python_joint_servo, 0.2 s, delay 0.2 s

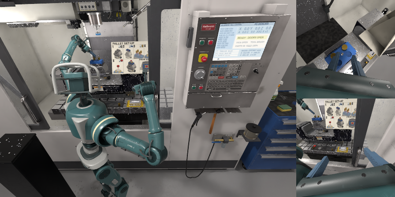R joints 104 77 -43 118 -53 72 -6, 334 -210 1453, 52 76 -39, 85 -50 17, 110. L joints -4 129 9 42 -40 91 -35, 402 620 1454, 59 -6 -81, -9 -100 1, 36. Torso joints 491. Base. Camera -171 -826 1886, 55 63 -55, 74 -67 -3
right.servo_j([1.822, 1.346, -0.744, 2.056, -0.930, 1.258, -0.098])
right.gripper.move(0.110)
left.servo_j([-0.071, 2.257, 0.154, 0.730, -0.702, 1.595, -0.604])
left.gripper.move(0.036)
torso.move(0.491)
base.move(0.000, 0.000, 0.000)

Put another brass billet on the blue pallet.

right.servo_j([1.822, 1.345, -0.745, 2.056, -0.931, 1.258, -0.098])
left.servo_j([0.380, 2.241, -0.070, 1.312, -0.856, 1.463, -0.223])
